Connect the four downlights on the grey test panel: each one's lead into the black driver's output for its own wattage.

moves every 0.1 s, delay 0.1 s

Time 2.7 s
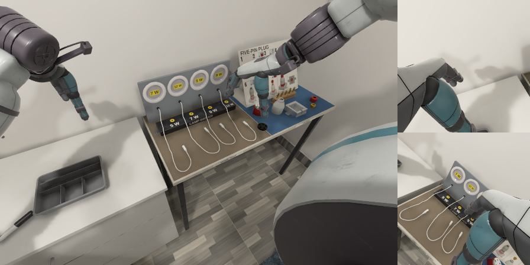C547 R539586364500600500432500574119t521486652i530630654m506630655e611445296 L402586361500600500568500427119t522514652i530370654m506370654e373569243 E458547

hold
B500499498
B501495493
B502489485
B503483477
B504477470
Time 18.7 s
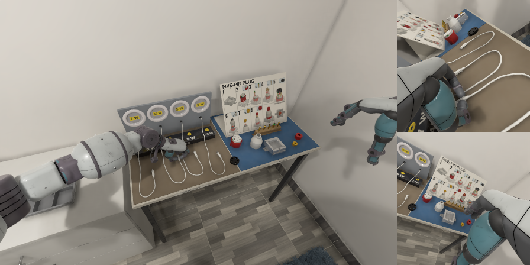C546 R611592332500600500491500600119t521486652i530630654m506630655e637456231 L474688384500600508409504458000t524456633i527430634m509446587e377605289 E495546

Lm500500496
hold
Lm500500496
L499499499
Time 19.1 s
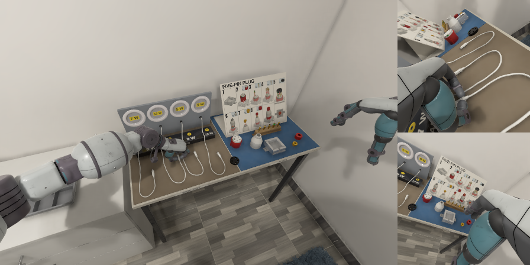C546 R611592332500600500491500600119t521486652i530630654m506630655e637456231 L474688383500600508409504458000t524456633i527430634m509446582e377605289 E495546

L499495499
L499490500i501507497m500499498
L500484500
L500472500500500498500
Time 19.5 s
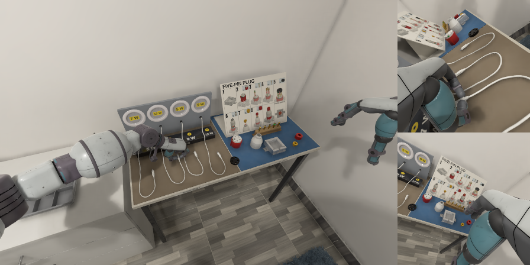C546 R611592332500600500491500600119t521486652i530630654m506630655e637456230 L474684383500600508409504459000t524456633i527431635m509445579e376603289 E495546

L501460500501501494500
L506453504501501484500
L512456508500500475500
L519467514497497469500
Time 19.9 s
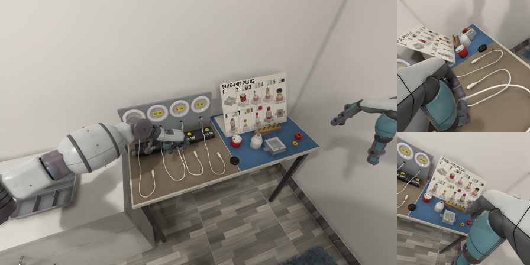C546 R611592333500600500491500600119t521486652i530630654m506630655e637456231 L477667385519598509411521459000t524456633i527431635m509445579e372602286 E495546

L524479518494493469500e518532490
L528491520491488470500e526537492
L528498520489484472500e528538490
L527502518488482474500e528537488
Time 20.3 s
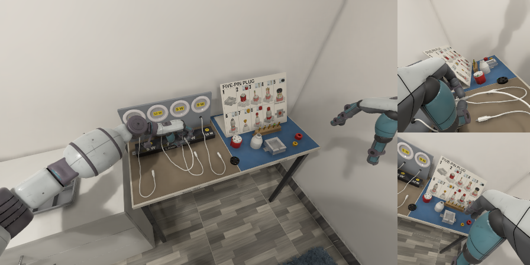C546 R611592332500600500491500600119t521486652i530630654m506630655e637456230 L489660392555583505433548444000t524456633i527431635m509445579e380615282 E495546

L525503515488480476500
L523503514488478477500
L522504513488477478500
L521504512488476480500
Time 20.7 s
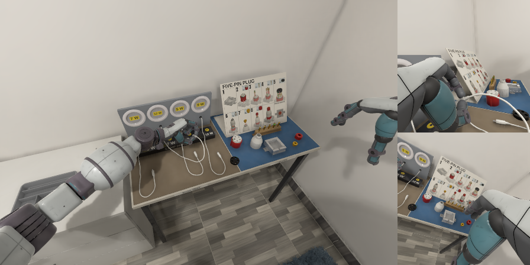C546 R611592332500600500491500600119t521486652i530630654m506630655e637456231 L499660398577563511468553421000t524456633i527431635m509445579e390627277 E495546

L521503511488475481500
L520502510489474481500
L520503509489473481500e511505501
L519503509490473482500
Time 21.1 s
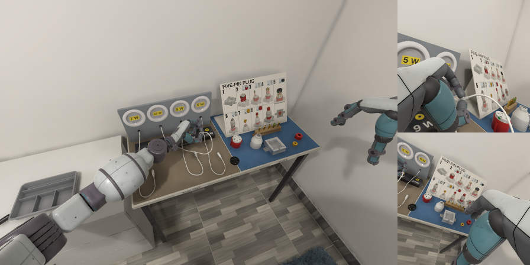C546 R611592332500600500491500600119t521486652i530630654m506630655e637456231 L507660403584545530510542410000t524456633i527431635m509445579e394631275 E495546

L517503509490472483500
L518506507490472484500
L517505508491471484500
L518505510492471484500
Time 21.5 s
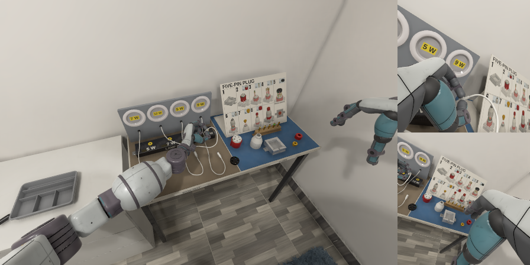C546 R611593333500600500491500600119t521486652i530630654m506630655e638456231 L513660408577532556551523417000t524456633i527431635m509445579e407638275 E495546

L519507512492471485500
L518511515493473487500
L516515517495476489500
L509523517497483493500
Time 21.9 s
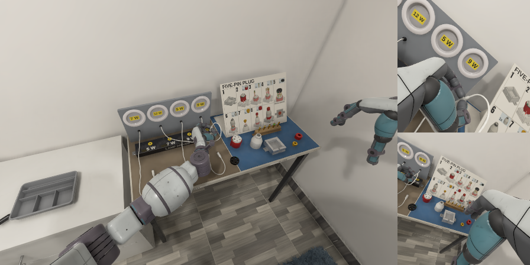C546 R611593333500600500491500600119t521486652i530630654m506630655e637456231 L518663415558525577579504439000t524456633i527431635m509445579e433647273 E495546

L503525516498490496500
L498518510
L499507504
hold
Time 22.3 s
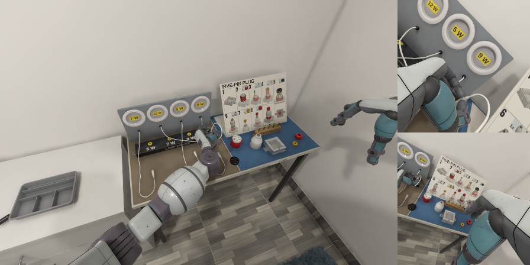C546 R611593333500600500491500600119t521486652i530630654m506630655e638456231 L519670419552524582584500446000t524456633i527431635m509445579e442647274 E495546

hold
hold
hold
L497502495
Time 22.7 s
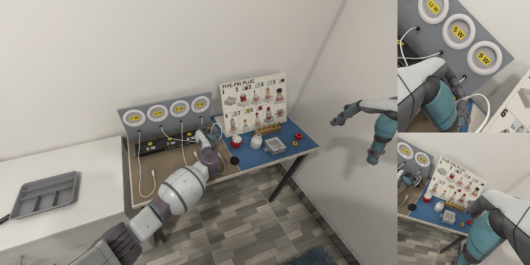C546 R611593333500600500491500600119t521486652i530630654m506630655e637456231 L519670419552524582584500446000t524456633i527431635m509445579e442647274 E495546

L493503491
L494503492
hold
hold
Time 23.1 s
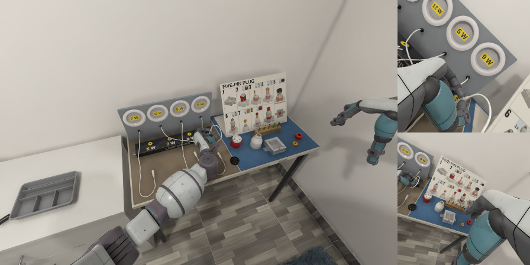C546 R611592333500600500491500600119t521486652i530630654m506630655e638456231 L517671417552524582584500446000t524456633i527431635m509445579e440648272 E495546

L500501500
hold
hold
L498501508
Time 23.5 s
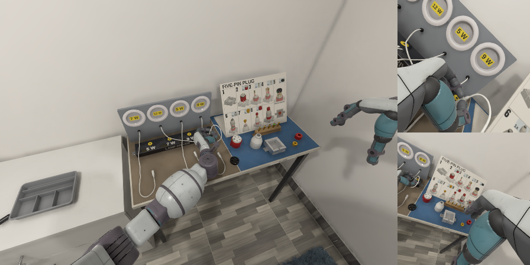C546 R611593333500600500491500600119t521486652i530630654m506630655e637456231 L517671417552524582584500446000t524456633i527431635m509445579e440648272 E495546

L496502516
L494503523e503491517
L493504524
L493504521
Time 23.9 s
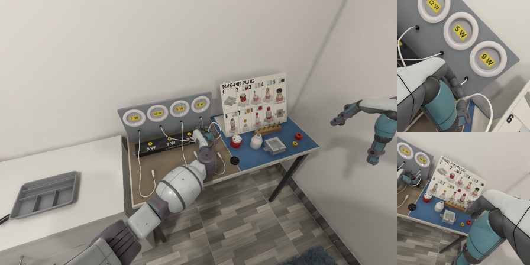C546 R611593333500600500491500600119t521486652i530630654m506630655e637456231 L515672425552524582584500446000t524456633i527431635m509445579e441645277 E495546

L495501516
hold
L500499502
hold
